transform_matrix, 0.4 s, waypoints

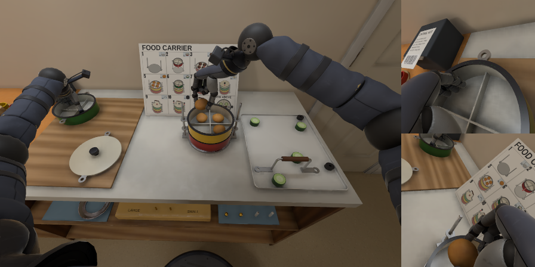R 543 102 1060, -18 12 -98, 55 83 0, 23, tips 15 19 125, 15 71 126, 7 44 72, -10 41 64, -22 40 58. L 596 689 894, 0 0 -100, -55 -83 0, 96, tips 15 16 121, 21 -110 122, 4 -111 123, -12 -111 120, -28 -108 99. Base. Head 12 48. Camera 127 17 1382, 66 14 -74, 21 -98 0
right matrix: -0.815 0.551 -0.183 0.543 0.537 0.835 0.123 0.102 0.220 0.002 -0.975 1.060; gripper: 0.023; thumb: 0.015 0.019 0.125; index: 0.015 0.071 0.126; middle: 0.007 0.044 0.072; ring: -0.010 0.041 0.064; little: -0.022 0.040 0.058
left matrix: 0.832 -0.555 0.001 0.596 -0.555 -0.832 -0.001 0.689 0.001 0.000 -1.000 0.894; gripper: 0.096; thumb: 0.015 0.016 0.121; index: 0.021 -0.110 0.122; middle: 0.004 -0.111 0.123; ring: -0.012 -0.111 0.120; little: -0.028 -0.108 0.099
base: 0.000 0.000 0.000
head: 0.210 0.836

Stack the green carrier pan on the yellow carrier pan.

right matrix: -0.815 0.550 -0.183 0.544 0.536 0.835 0.124 0.102 0.221 0.002 -0.975 0.989; gripper: 0.006; thumb: 0.015 0.033 0.122; index: 0.016 0.059 0.123; middle: 0.007 0.044 0.069; ring: -0.010 0.041 0.061; little: -0.021 0.040 0.056
left matrix: 0.832 -0.555 0.001 0.594 -0.555 -0.832 0.000 0.687 0.001 0.000 -1.000 0.894; thumb: 0.015 0.038 0.104; index: 0.021 -0.130 0.107; middle: 0.004 -0.130 0.109; ring: -0.012 -0.130 0.105; little: -0.031 -0.126 0.082
